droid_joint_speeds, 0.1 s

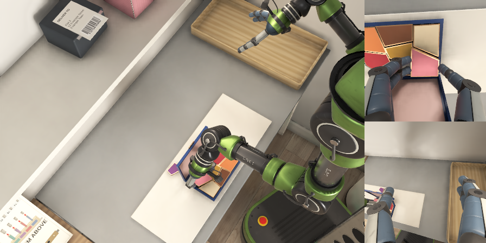R joints -12 7 108 57 -90 64, 568 19 356, 56 44 -70, 57 -82 -7, 126, tips 0 -75 146, 12 74 147, -12 74 147. L joints 17 -11 86 -41 -76 -83, 340 372 43, 0 0 -100, -22 97 0, 53, tips 0 35 145, 12 -35 147, -12 -36 146. Torso joints 824. Base. Camera -38 660 1457, 38 -23 -90, -56 -82 -3

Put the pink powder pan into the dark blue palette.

[0.00, 0.00, 0.00, 0.00, 0.00, 0.00, 0.00, 0.000, 0.000, 0.000, 0.000, 0.000, 0.000, 0.000, 0.000, 0.000, 0.00, 0.09, -0.16, -0.01, -0.07, 0.19, 0.69, 0.000, 0.000, 0.000, 0.000, 0.000, 0.000, 0.000, 0.000, 0.000, 0.000, 0.000, 0.000, 0.00]
